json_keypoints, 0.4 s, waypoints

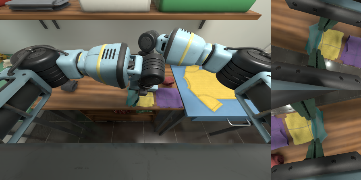R 539 -16 890, -11 18 -98, 0 98 18, 2. L 459 -13 892, 29 18 -94, 1 -98 -19, 3. Base. Head 0 54. Camera 198 0 1269, 58 0 -81, 0 -100 0
{"right": {"points": [552.6, -38.0, 1006.7, 538.9, -27.2, 887.5, 538.9, -5.1, 891.6]}, "left": {"points": [424.8, -34.6, 1004.7, 459.5, -23.9, 889.7, 459.4, -1.7, 894.0]}, "base": [0.0, 0.0, 0.000], "head": [0.002, 0.949]}

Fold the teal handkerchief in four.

{"right": {"points": [553.2, -74.2, 991.2, 539.0, -54.6, 873.3, 539.2, -35.2, 878.2]}, "left": {"points": [424.7, -70.1, 988.6, 459.6, -51.6, 874.9, 459.5, -32.2, 879.8]}, "base": [0.0, 0.1, 0.000]}
